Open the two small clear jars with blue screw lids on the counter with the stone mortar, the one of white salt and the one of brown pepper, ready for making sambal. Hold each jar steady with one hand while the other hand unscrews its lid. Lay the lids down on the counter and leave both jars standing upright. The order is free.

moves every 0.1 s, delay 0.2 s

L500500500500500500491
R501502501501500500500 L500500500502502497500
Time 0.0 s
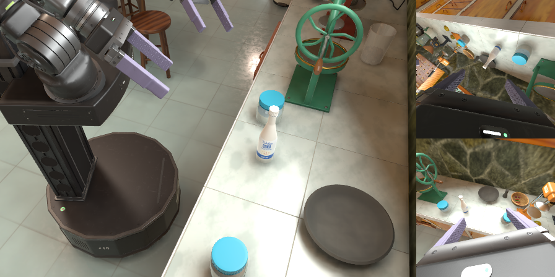C548 R482603377573567487504477403110e360552428 L508626462546548425566537565110e420538542

R503505504502499500500 L501501500506505492500
R509514511506498501500 L504504500514511484500
R517527519512496502500 L506509499523519474500
R524538527519495503500 L509513499529524469500
R528545532524494505500 L511514499532527468500
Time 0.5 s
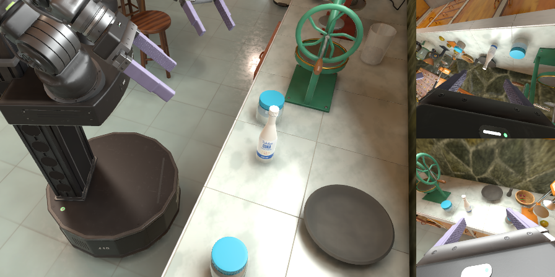C548 R485607381572569494506484401110e361550425 L509628462546551427579513559101e421538542

R529547534528493507500 L511515499532529468500
R530547535530493509500 L511516500532530470500
R529546535528493508500 L511515500532531472500
R526543534524494505500 L511514500530531474500
R526541533519495501500 L510514500529531476500
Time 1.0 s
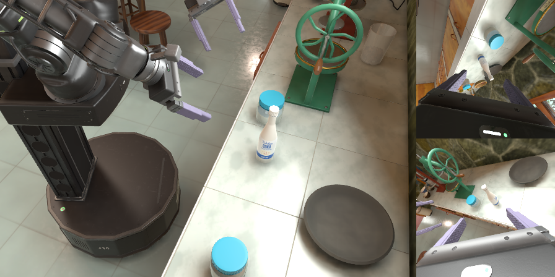C548 R501633399560570538517535408110e386541394 L515636462544566439581442495101e428537537

R528542532512496495500 L509514500530534477500
R528543532504497488500 L510515501531536477500
R527543534497498482500 L510515501531538479500
R526543533490500477500 L510514501530538481500
R525542532486502475500 L510514501529539482500
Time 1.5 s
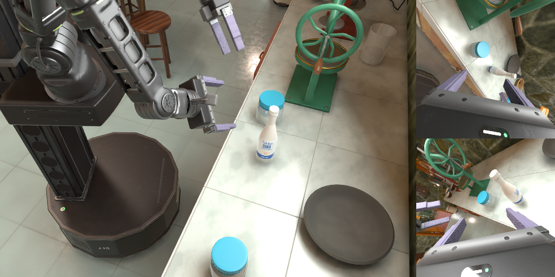C548 R516657418560554559529554421110e435543389 L521644462541579454521442421101e436538528

R524542531484503475500 L509514502529540484500
R524543531483503475500e563564521 L509514501529541486500e511505473
R522541531485503477500e550571508 L509513501529542487500
R519535527490503482500e531568491 L509512501527542488500
R515525520494502487500e516554485 L507509500523538491500
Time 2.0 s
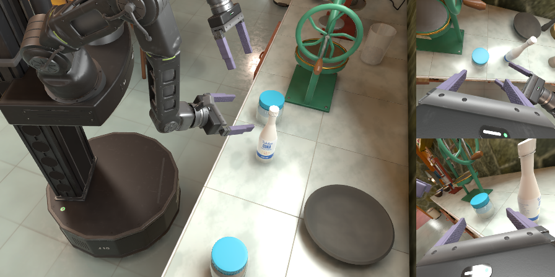C548 R530682436581537546544515411110e471569397 L527652462537588471441498419101e442540514

R509513511497501493500e506532488 L503505500515526494500
R504504505499500497500e502514495 L501501501508514497500
R501500502e500505497 L499500501503506499500
R500499501500500499500
hold
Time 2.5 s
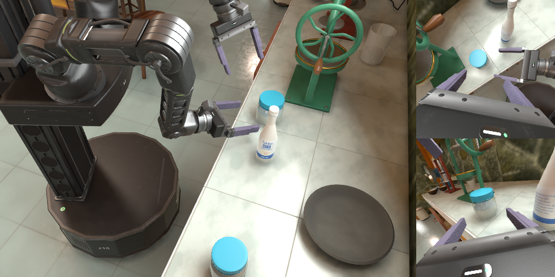C548 R535692444587526542543500410110e481593393 L530656462535591480411526462101e447542509

hold
hold
R500499500
R500498500 L498499501
hold
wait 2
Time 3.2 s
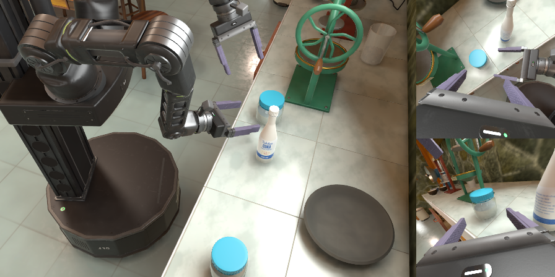C548 R536692444587526541543500410110e480593392 L530656462535591480411526463101e447542509

R503499503
R510500506e499503495
R523502512e498510489
R534503517e500513493
R538504520e504511504
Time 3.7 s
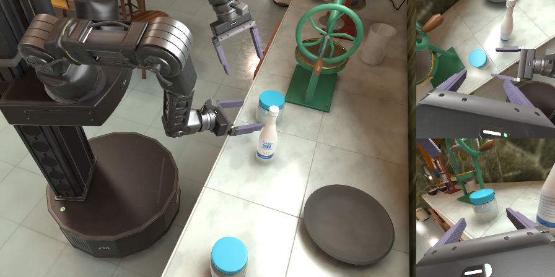C548 R539692445587526541543500410110e480594391 L530656462535591480411526463101e447542509

R536504519499500500460
R526502514500500500460
R514500508500500501460
R505499504
R501499501500500500462
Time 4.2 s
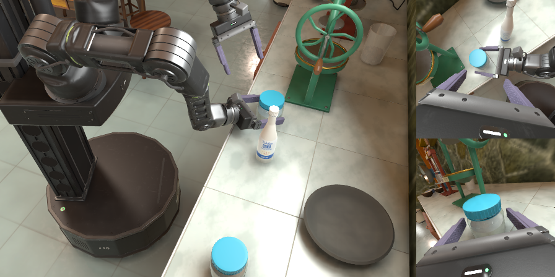C548 R557694454587526541543500410109e482600393 L530656462535591480411526463101e447542509

hold
hold
hold
R498497501 L500499500503506499500
R496494500 L500499498506515498500
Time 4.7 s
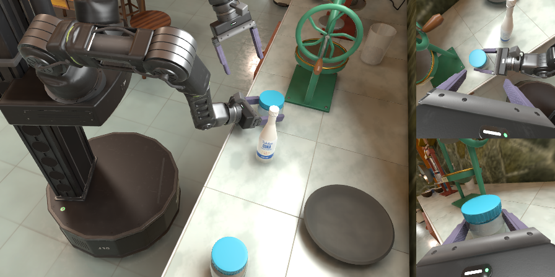C548 R558694455587526541543500410085e482600394 L530656462535591480411526463101e447542509

R489492495 L502500494512528498500
R481493490 L506500489517541499500
R474496486 L508502483519547502500
R471499486 L510507481519549504500
R478503489500500499500 L511517479517551506500
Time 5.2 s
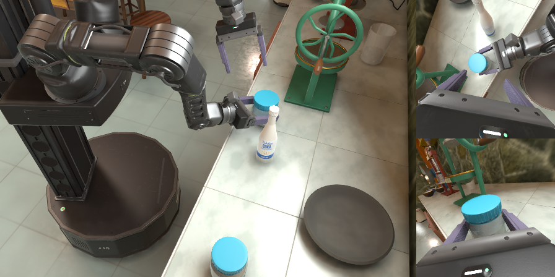C548 R552692452587526541543500410085e481597392 L532656458527595484406530517101e452545509

R488506495e498510491 L510527479515551508500
R495505499e497511489 L509532482512550508500
Re497507492 L507530485508548507500
R499500500 L505521491504535504500
L502511496501521501500
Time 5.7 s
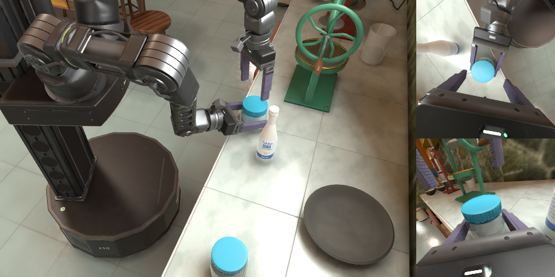C548 R544694448587526541543500410085e479599386 L538669447503600498462503593101e473567499

L501503499500510500500
hold
hold
hold
L499502501
L499507502
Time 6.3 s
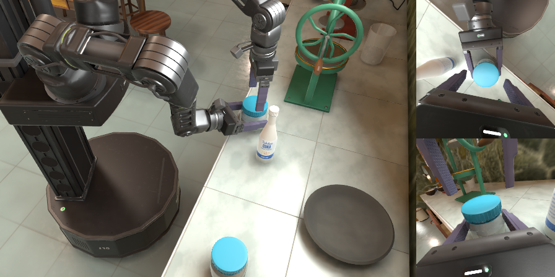C548 R544694448587526541543500410085e479599385 L539674445500600500490500600101e478577496

L500515502
L500520501500500500460
L500517501500500500460
L499510501500500499460
L499504501500500499464
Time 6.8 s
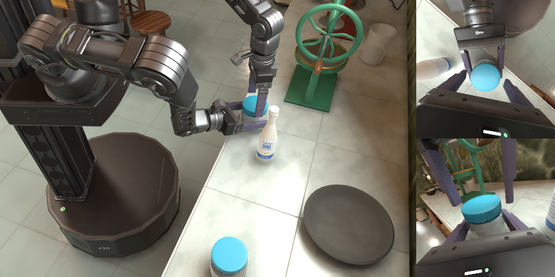C548 R544694448587526541543500410085e479599385 L539682446499600500490500599101e479580495

hold
hold
hold
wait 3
L499499501500493500500
L499498501500484500500
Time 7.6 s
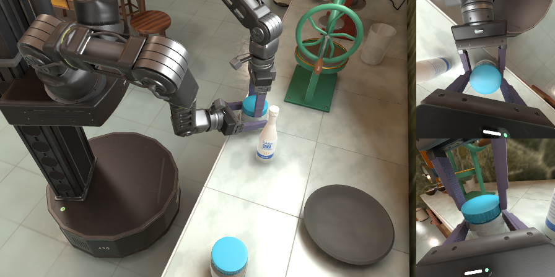C548 R544694448587526541543500410085e479599385 L539684446500600500490500599079e479582495

L499498501500468500500
L499498501499454500500
L499498501500448500500e494496489
L499498501500446500500
L499498501500446500500
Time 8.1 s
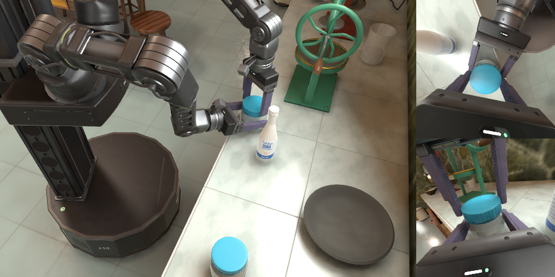C548 R544694448587526542543500410085e479599385 L539683446500600500438500579079e478580493

L499498502500446500500
L499498502500446500500
L499499501500446500500
L499499501500446500500
L499498502500446500500
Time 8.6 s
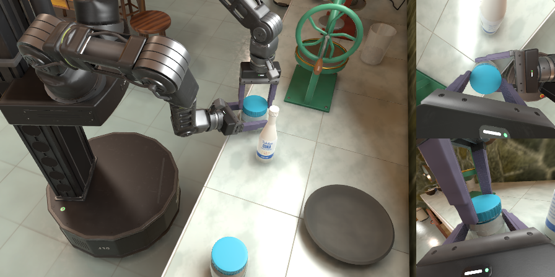C548 R544694448587526541543500410085e479600385 L539683446500600500401500486079e475579487

L499498502500446500500
L499498501501446500500e492502486
L499498501501446500500
L499498501500446500500
L499498502500446500500
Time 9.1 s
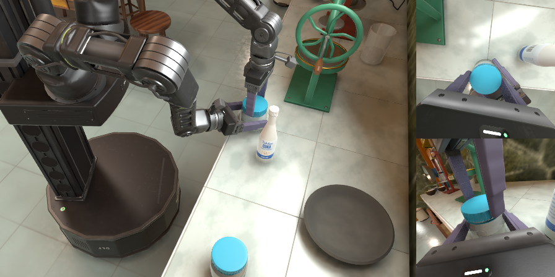C548 R544694448587526542543500410085e479600385 L540683446500600500463500407079e472578481

L499498501501446500500
L498498501501446500500
L498498501500446500500
L499498501500446500500
L499498501500446500500
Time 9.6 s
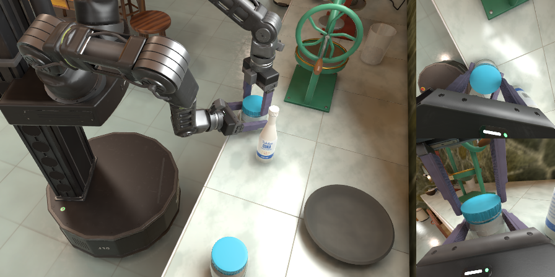C548 R544694448587526542543500410085e479600385 L540683446500600500562500421079e468579476

L499498501500446500500e494507488
L499498501500447500500
L499495501500447500500
L499493501500450500500
L499494501500463500500
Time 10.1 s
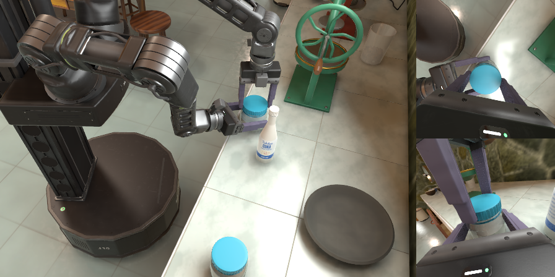C548 R544694448587526542543500410085e479600385 L539683446500600500599500513079e465582470

L499497501500478500500
L499499501500490500500
hold
hold
hold
